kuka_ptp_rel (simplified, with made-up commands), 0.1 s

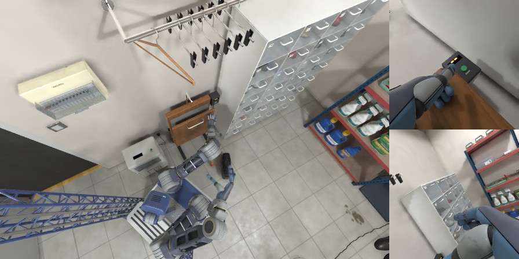R joints 10 -48 -12 103 47 60 37, 368 -100 1248, 50 85 -16, 87 -50 4, 81, tips 13 -10 103, 18 89 104, 3 90 105, -11 90 102. L joints -23 59 -23 107 57 -67 -3, 818 223 644, 61 55 -57, -43 -38 -82, 0, tips 54 -80 67, 19 -68 88, 4 -70 93, -12 -69 89. Torso joints 245. Camera 215 -95 2008, 29 25 -92, 63 -78 -1

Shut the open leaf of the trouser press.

L: PTP_REL {A1 0.66, A2 0.20, A3 -0.21, A4 -0.96, A5 0.48, A6 0.52, A7 -0.64}
